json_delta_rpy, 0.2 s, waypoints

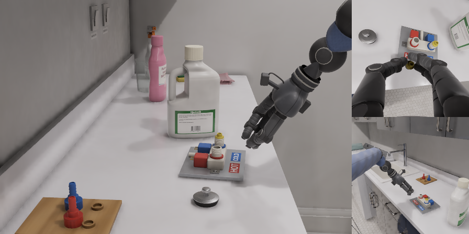R 658 -317 111, 58 -8 -81, 17 -96 22, 7, tips 0 -18 175, 15 2 175, -15 20 178. Base. Camera 506 693 469, 31 -90 -29, -94 -33 0

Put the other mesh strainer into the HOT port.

{"arm": {"position": {"x": 0.4, "y": 0.1, "z": -0.1}, "rotation": {"roll": -0.2, "pitch": 0.3, "yaw": -0.2}, "grip": 0.00, "thumb": {"thumb_x": 0.0, "thumb_y": 6.1, "thumb_z": -2.1}, "index": {"index_x": 0.0, "index_y": -0.1, "index_z": 0.0}, "middle": {"middle_x": 0.0, "middle_y": -10.8, "middle_z": -3.9}}}
